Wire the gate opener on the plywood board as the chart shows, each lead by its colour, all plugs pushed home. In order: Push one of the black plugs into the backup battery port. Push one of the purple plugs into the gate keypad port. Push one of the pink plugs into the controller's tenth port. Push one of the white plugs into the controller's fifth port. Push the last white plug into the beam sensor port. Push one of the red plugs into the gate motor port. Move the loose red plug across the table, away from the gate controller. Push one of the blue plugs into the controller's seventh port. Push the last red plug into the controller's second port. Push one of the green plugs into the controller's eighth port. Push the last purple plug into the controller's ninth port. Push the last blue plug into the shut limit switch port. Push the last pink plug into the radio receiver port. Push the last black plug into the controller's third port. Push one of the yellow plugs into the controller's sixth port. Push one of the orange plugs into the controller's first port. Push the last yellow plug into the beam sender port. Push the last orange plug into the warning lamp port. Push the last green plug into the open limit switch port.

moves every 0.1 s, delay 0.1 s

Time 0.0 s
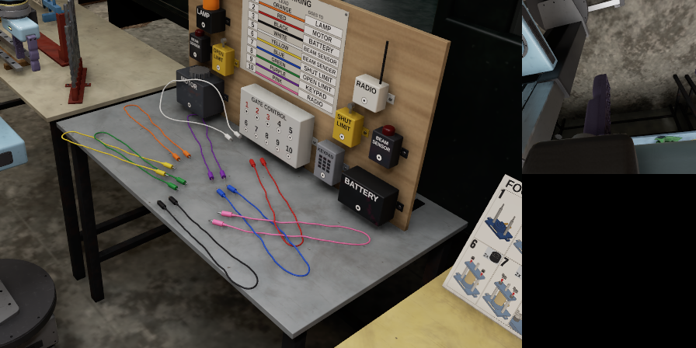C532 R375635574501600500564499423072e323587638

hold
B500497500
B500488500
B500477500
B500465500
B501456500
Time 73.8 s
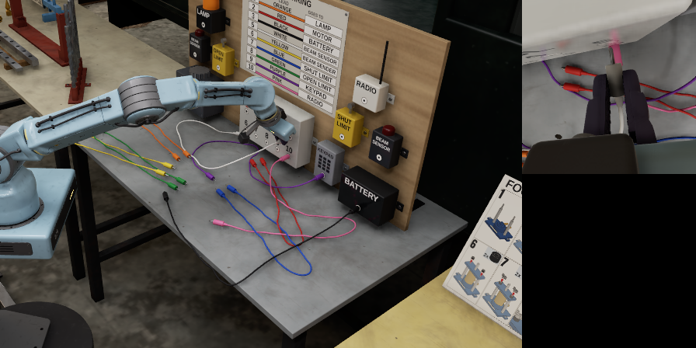C532 R528717637538587532564500423012e439661579

R506500505
R508500506
R508500506
R508501506
R509501507
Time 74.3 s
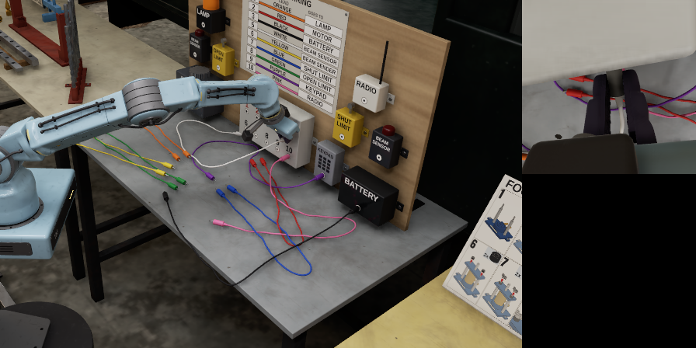C532 R530716639537587531564500423012e441664583

R504500503
R501501500
R500501499
hold
R500500500
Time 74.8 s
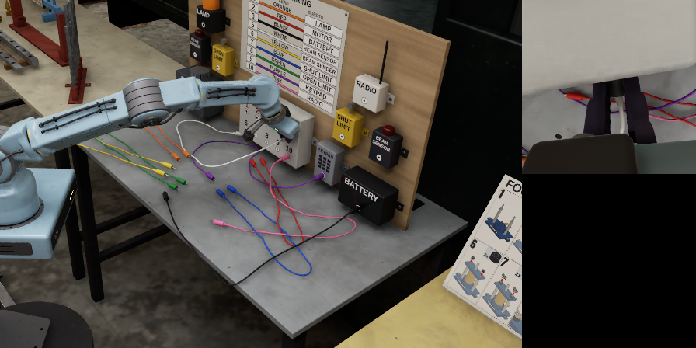C532 R530716640539587532564500423012e441664582

hold
R500500500500499500512
hold
hold
hold
hold
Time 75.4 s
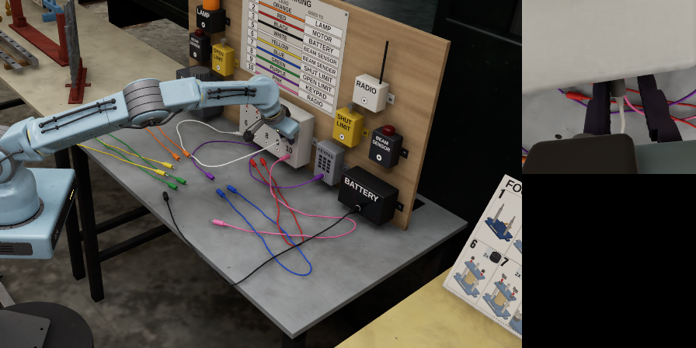C532 R530716640538587532564500424024e441664582

R499499501
R497497502
R494493499
R490488492500501500500
R479482483e487474476
R469481481499502501500e480466471
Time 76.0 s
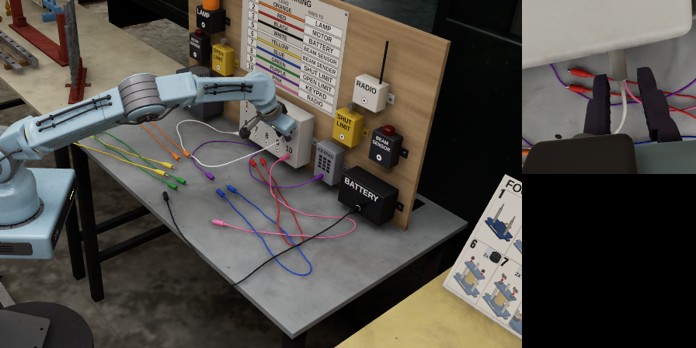C532 R525711637539587532564500423024e437656576

R461492498499505502500
R457506523498508503500
R457512536497510503500
R459512539498510503500
R462512539498510504500
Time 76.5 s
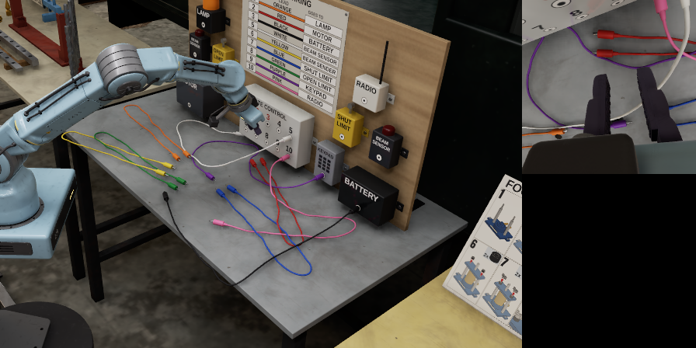C532 R502713648539589524552500414024e427641583

R463512540498511504500
R462511543498511503500e489495540
R464512543498510503500
R467512543498510504500
R469511546498510504506
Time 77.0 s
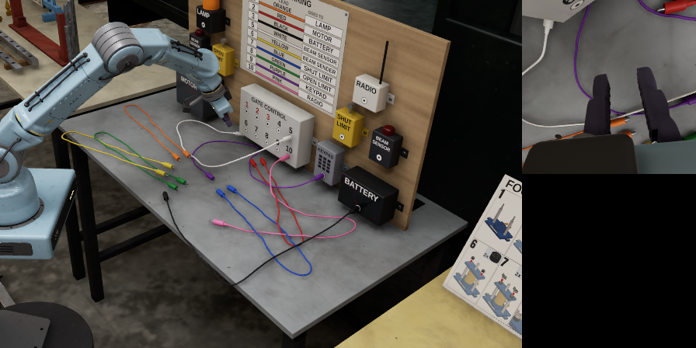C532 R483720672536592513533501406024e421638605

R480511548498510504500
R492511550499510504500
R512512542499508503500
R526514531499505501500
R524516517
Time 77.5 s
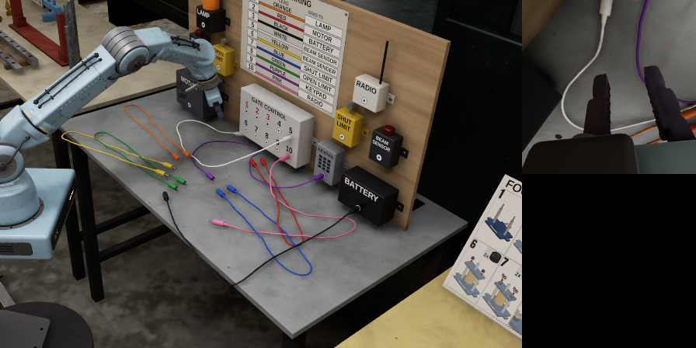C532 R484726695532595505518500402030e423654628

R512513507
R505506502501500500500
R502503500
hold
hold
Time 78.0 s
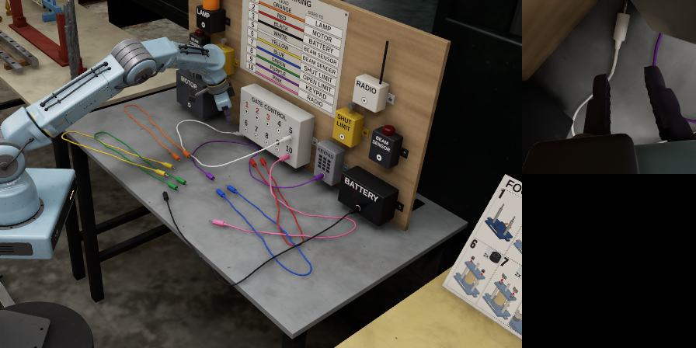C532 R487730697532595506517500401030e425659630

R501507500501501496497
R503514499501502490500
R507519499502504484500
R510522499503505480500
R511522500503504482500
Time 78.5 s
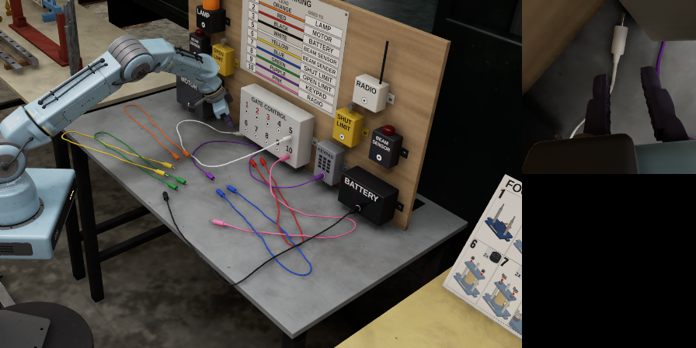C532 R490738696552585506512500401027e421658634

R511519501502503489500
R511516500501502495500
R509512500
R505506500499500499473
hold
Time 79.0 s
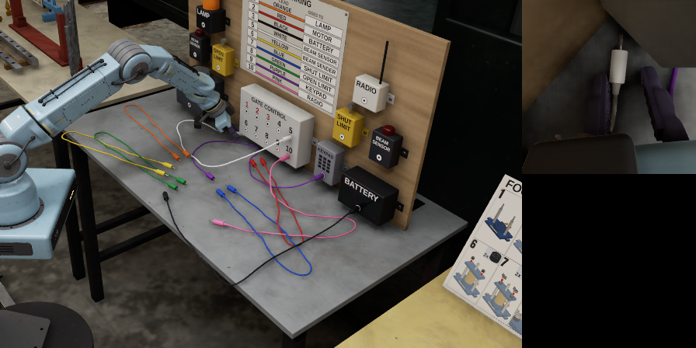C532 R495745696561579505509500400025e421663639

hold
hold
hold
hold
hold
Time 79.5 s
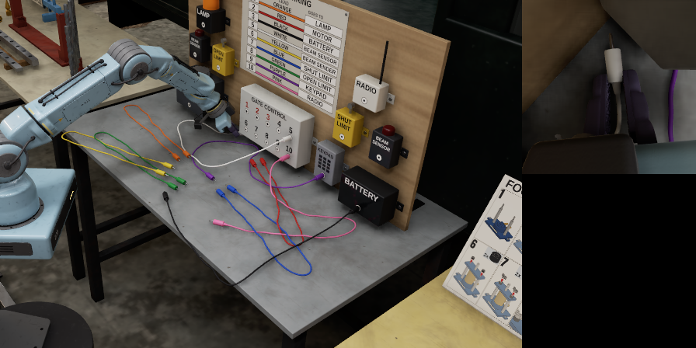C532 R495745696561579505509500400012e421663639

hold
R500499501
R500493501e498491502
R500484500e498483502
R500480499e499479500
R501483500e500482500
R501488500e500488500
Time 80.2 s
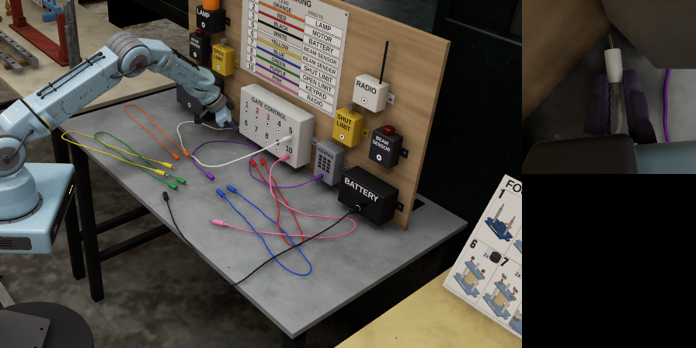C532 R495738696561579505509500400012e420655640

hold
hold
hold
hold
hold
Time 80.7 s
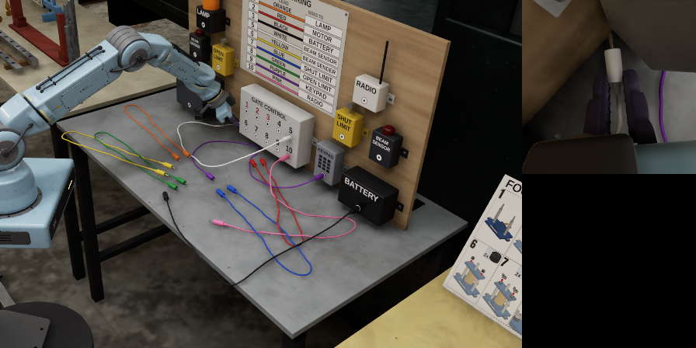C532 R495736696561579505509500400012e420654640

R494495499
R486488497
R478476491
R473467483499499500500
R473460475496499500500
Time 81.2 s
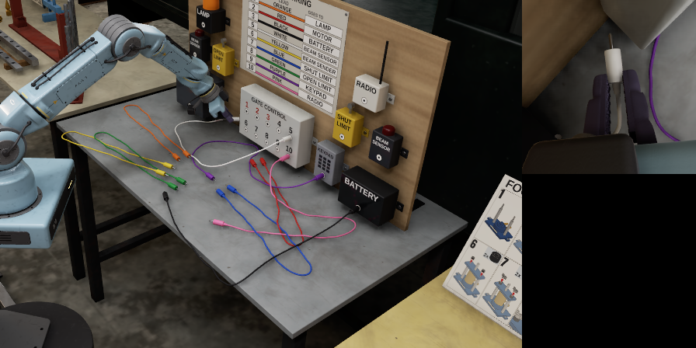C532 R486727693562579505510499400012e414641636

R477459470493498499500
R482459465489496499500
R487459461486495498500
R495462457484494497500
R502465454483494497500
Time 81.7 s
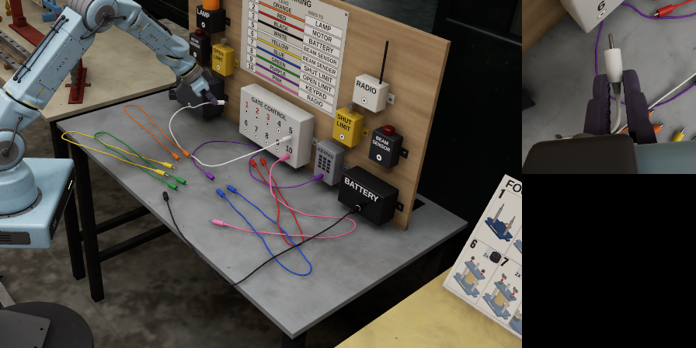C532 R477705673564576494517478404012e401620625

R510469451483494497500
R516473450483494496500
R521478452484494496500e497489480
R526481452484494495500
R529484452484494494500
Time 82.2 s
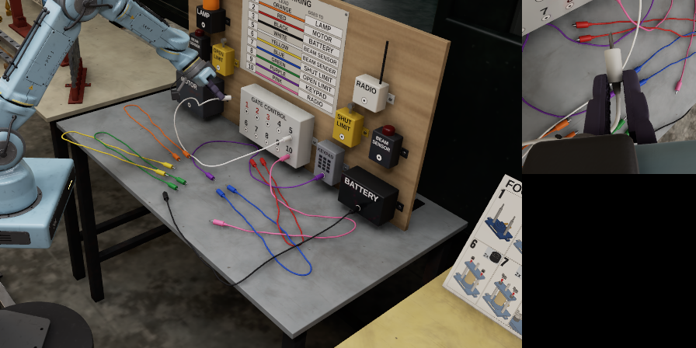C532 R486691646571567479525448418012e397612613

R530485452484493494500
R532488454485493494500
R534489455485494493500
R535491457485494493500
R537492456485494492500
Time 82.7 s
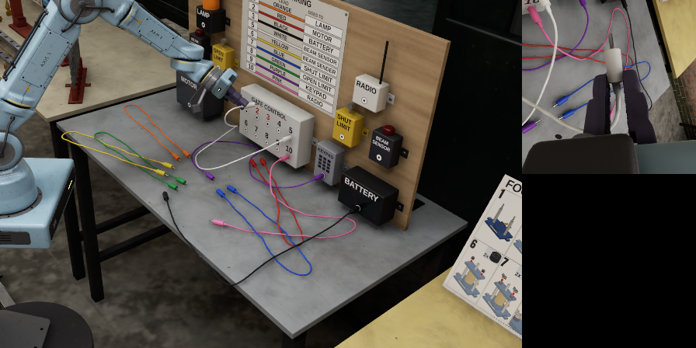C532 R504684620581551470527424441012e401612608

R539494457485493491500
R540496459485493491500
R542498462486494491500
R544501464486494491500
R546504467486493491500
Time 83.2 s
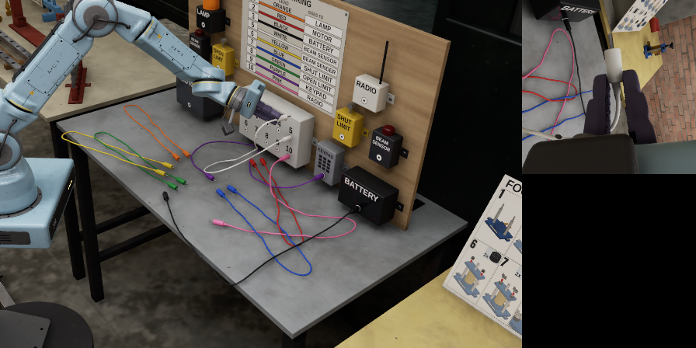C532 R526682597590529469519407469012e414621604

R546505469487493490500
R548507472487493489500
R549509476488493489500
R552510480490494491500
R552510485493495493500
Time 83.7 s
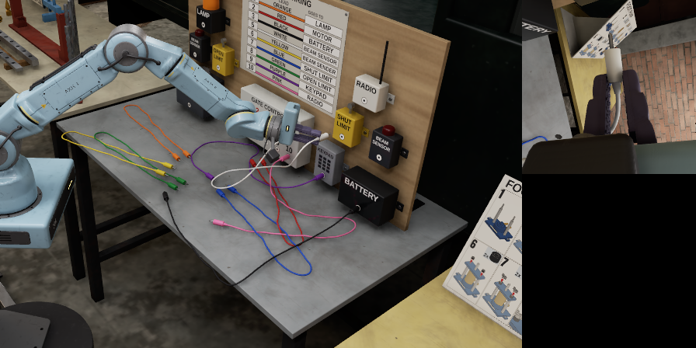C532 R552686582597507476505400494012e433641595

R546510493495497495500
R538509499498498496500
R531507502499499498500
R524506504
R514503505
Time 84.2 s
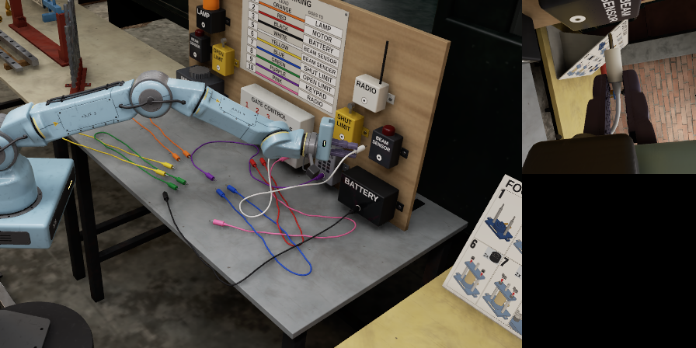C532 R572690579598501479501400500012e444666591

R506501503501500499500
hold
hold
hold
R502504499
R504508497500499500500
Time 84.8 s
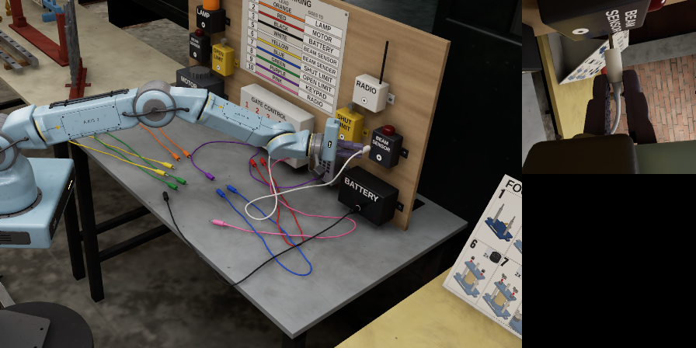C532 R574691580598500479500400500012e445670591

R507512495
R508513493500498500500
R507513495
R505509497
R504504500
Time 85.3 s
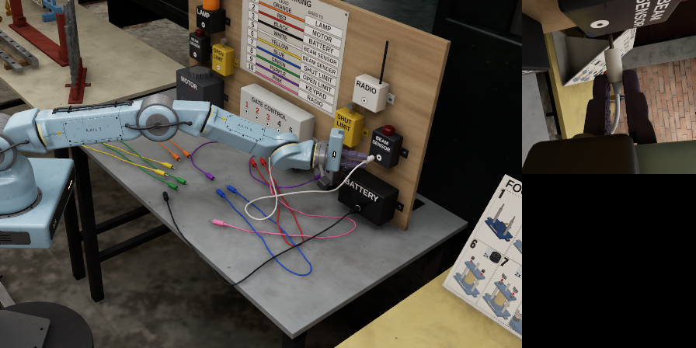C532 R577697577598500481500400500012e448679587

hold
R501500501
R501500502
hold
hold
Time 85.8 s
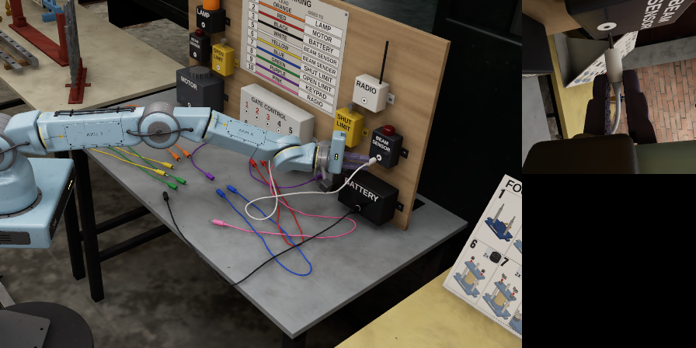C532 R578698578598500481500400500012e448682587

hold
R501500500
R502499500
R502499501
R501500501
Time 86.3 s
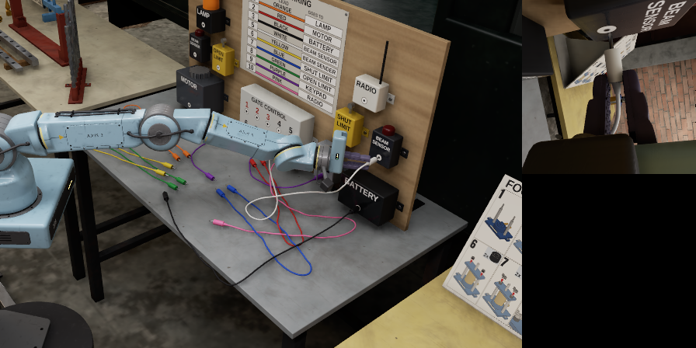C532 R579697578598500481500400500012e448684587

R501501502
R502501502
R502500502
R502499502
R502499502
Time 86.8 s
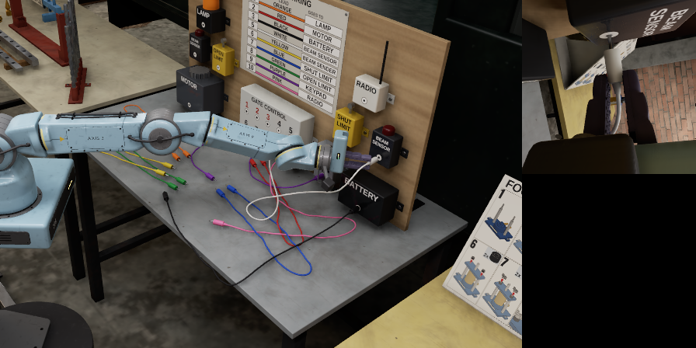C532 R580698579598500481500400500012e449687587

hold
R502499502
hold
R501499502
R500500501
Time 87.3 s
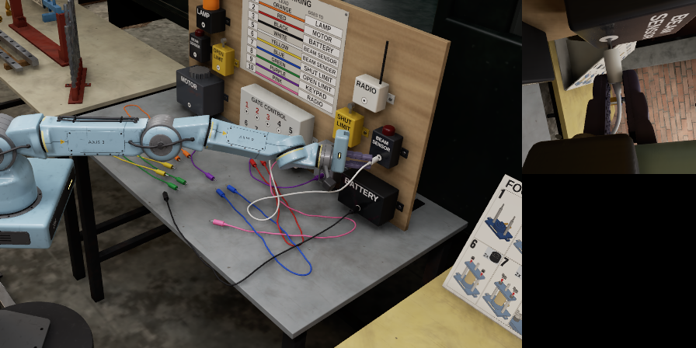C532 R580698579598500480500400500012e449690587

hold
hold
hold
hold
hold
R500499501500500500510
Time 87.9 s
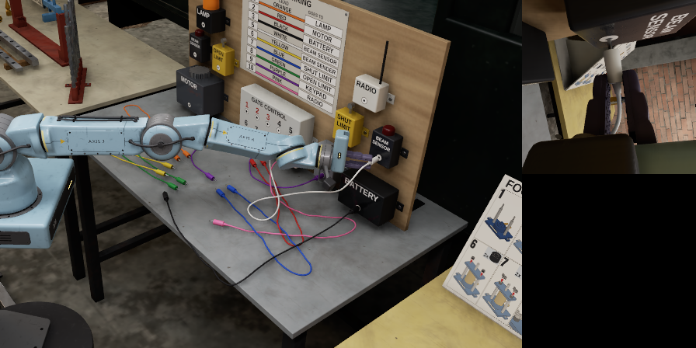C532 R580698579598500480500400499012e449690587

hold
hold
hold
Re499500504
R500500500500500500490
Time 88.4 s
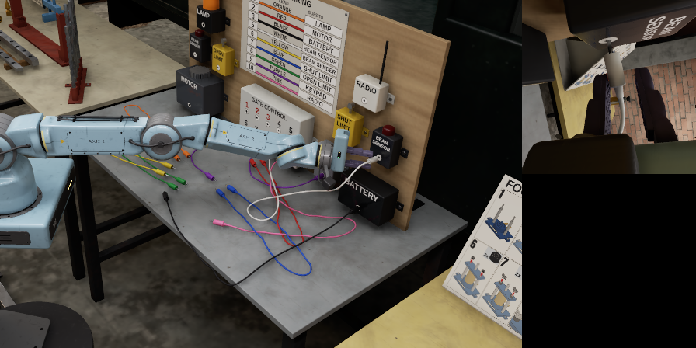C532 R580698579598500480500400499022e449690588

hold
Re498502505
hold
R500499500
Re499502504
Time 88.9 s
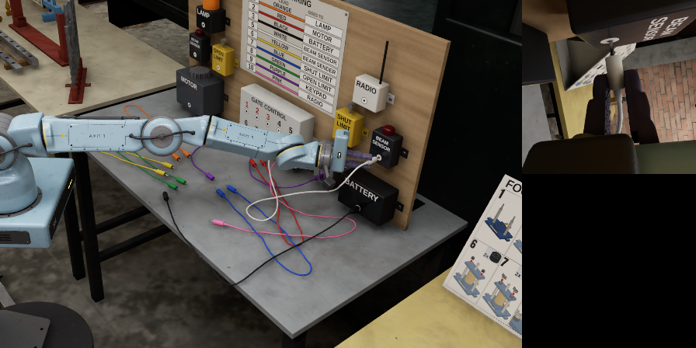C532 R580698579598500480500400499014e449690589

hold
hold
Re500502505
hold
R500500501
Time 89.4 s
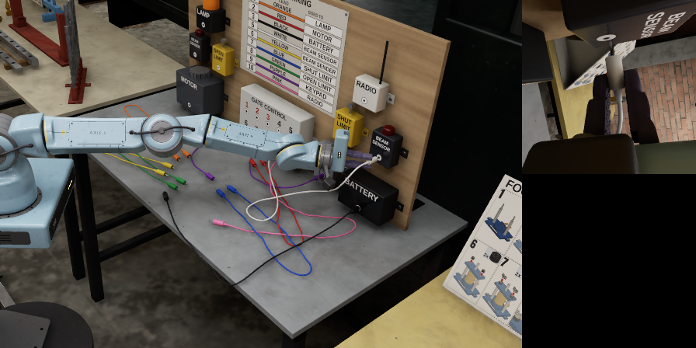C532 R580698579598500481500400500013e449692592

R500499499500500499500e500503505
Re499505505
R500500501
hold
hold
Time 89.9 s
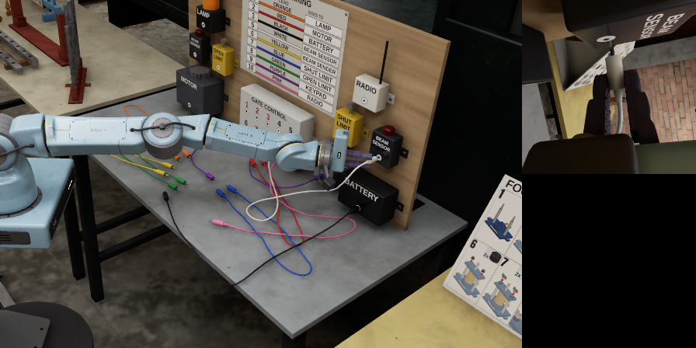C532 R580698579598500481500400499013e448692593

hold
Re500511504
Re500512504
Re500513505
Re500514505
Re501506500
Re501506500
Re500505499
Re500507499
Re500506500
Re500506500
Re500506500
Re500506499
Re500506499
Re500506499
R500499500
Re499518505
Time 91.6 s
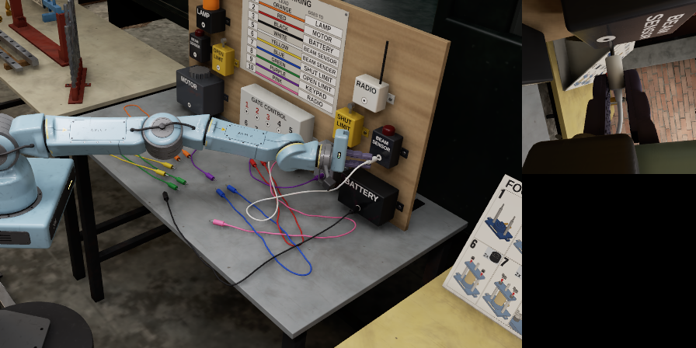C532 R580697579598500481500400500013e448692593

Re499519505
Re499519505
Re499519505
Re499520505
R500501500499498500500
R500501501499495500500
R499500501500493500500
R498496502500492500500e498474491
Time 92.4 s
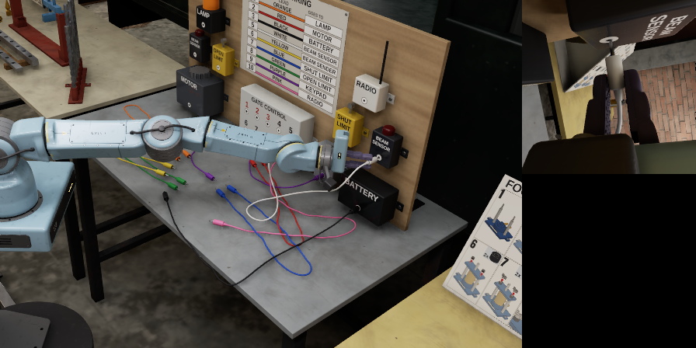C532 R580698579599500484500400501013e448695591

R498494503500490500500e498525513
R499497507500488500500e499536512
Re500551514
R501499503e500554515
R501498502500493500500e500556515
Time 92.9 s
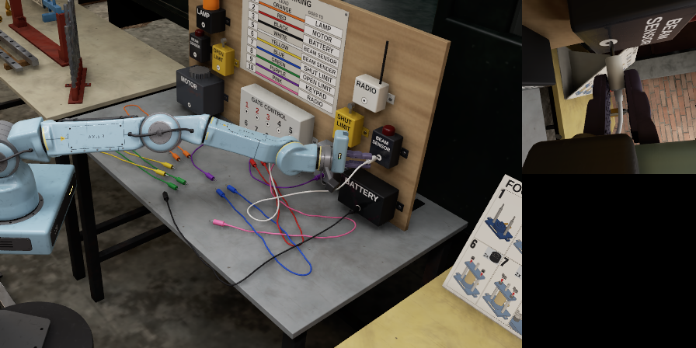C532 R580697580600499490499400500014e448688590

Re500556516
Re499549516
Re499539516
Re498532515
Re498525513
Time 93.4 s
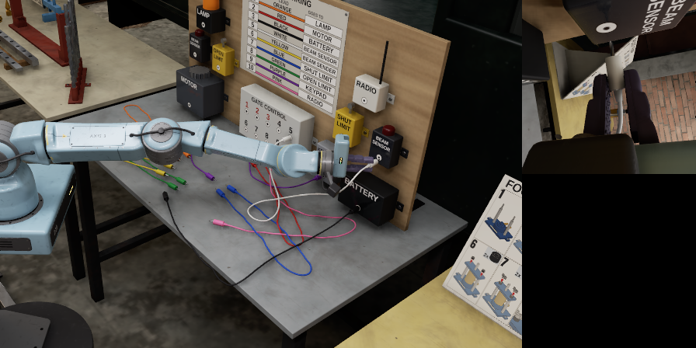C532 R581698578600497492497400501013e449697591

Re498518510
Re498516507
hold
Re500484498
R497498500e500491501
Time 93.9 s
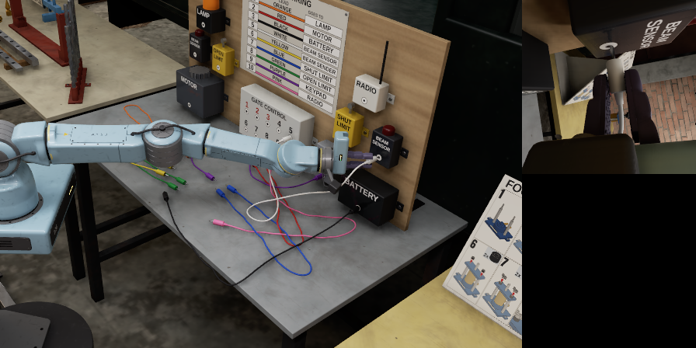C532 R581697580600497494497400500014e449694592

Re500502503
Re500508502
Re499509501
Re499509500
Re500508500
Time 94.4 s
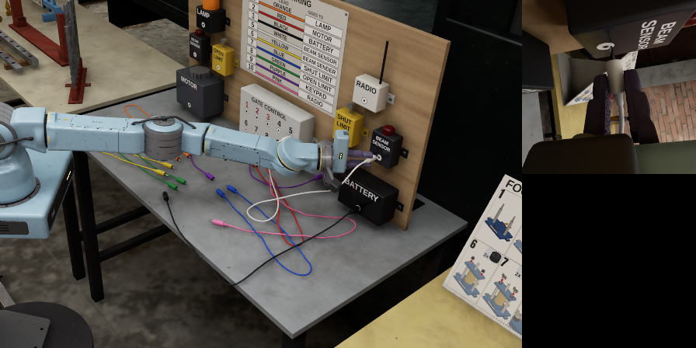C532 R580697580600500496500400501013e448695593

Re501505499
Re501503499
Re501503499
Re501503499
R501499500500500500500e501494498
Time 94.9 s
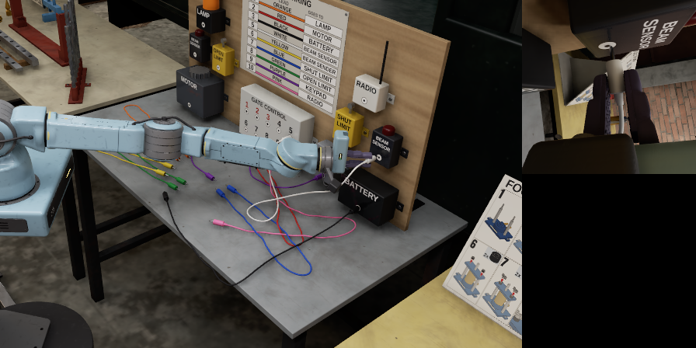C532 R580698580600499496499400500013e448695593

R502497499499502498500e501496493
R502499501499504498500e501503489
R501506501499503500500
hold
hold
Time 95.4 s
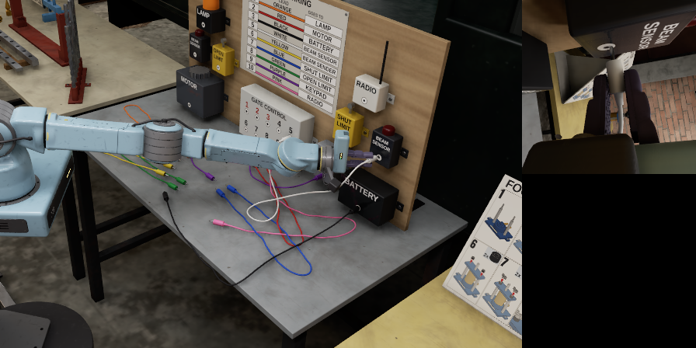C532 R581698580600498492498400502013e448695589

R500499500
R500499500500500500493
R500500500500500500493
R500500500500500500493
R500500500
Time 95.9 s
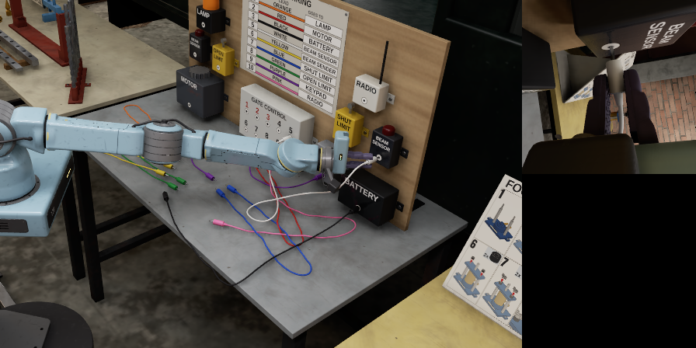C532 R581698580600498492498400502013e448695589

hold
hold
hold
R501499500
Re501499491
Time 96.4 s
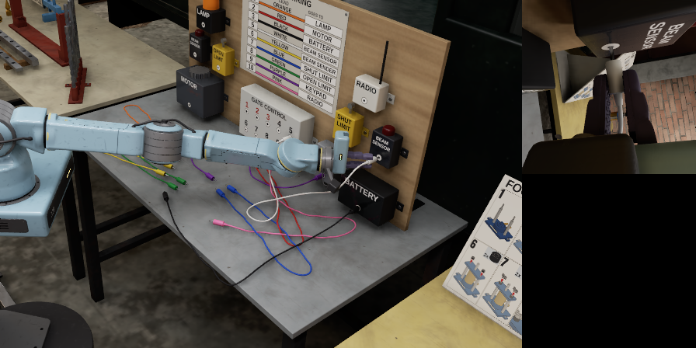C532 R581698580600498492498400502012e448695589

R501497500e501499490
R501499502e501498492
Re501497493
R500499503e500496496
R500500503e500497498
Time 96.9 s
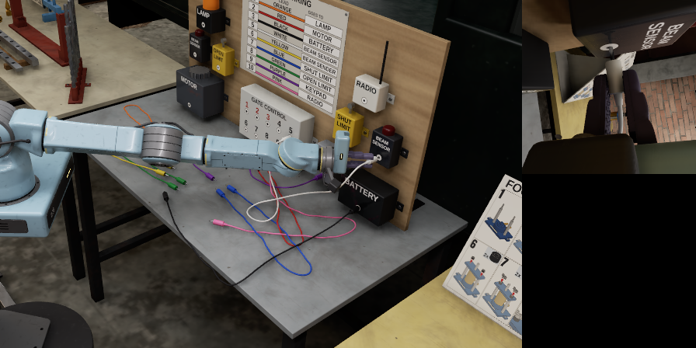C532 R581698580600498492499400502012e449694584

hold
R500500504
hold
R500499503
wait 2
R500499502
R500498501500500499500
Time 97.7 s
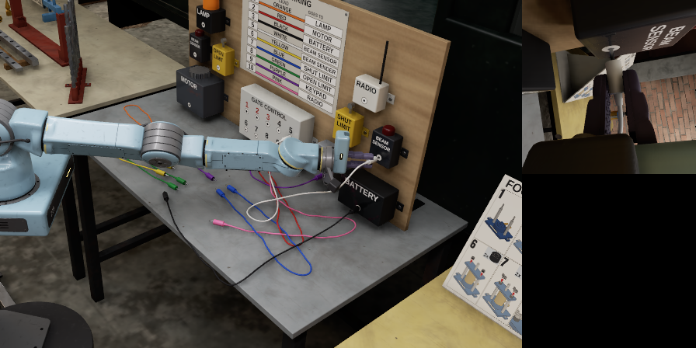C532 R581699580600499491499400502012e449693584

Re499506506
R499498500499500499500
R499497500e499505511
R499499499e499504512
R498499499500500499500e499504513
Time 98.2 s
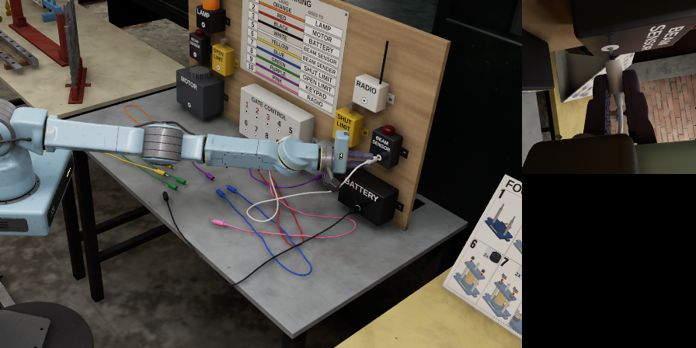C532 R581698580600498491498400503012e448696588

R498500499e498501512
R498501499e499500510
R498502498e499501509
R498501498499500499500e499500508
R498500497
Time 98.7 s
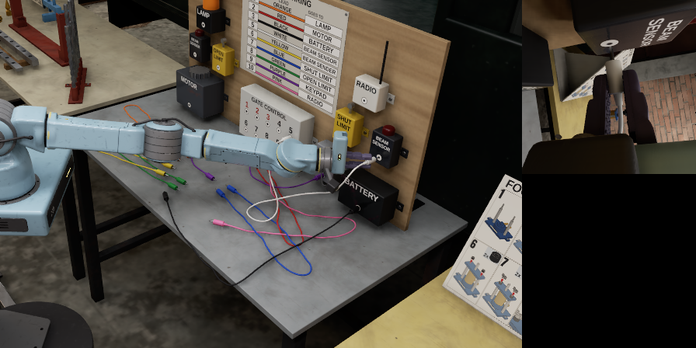C532 R580698580600496491497400504012e448696593

R498500498
R498499499
hold
hold
R500500499
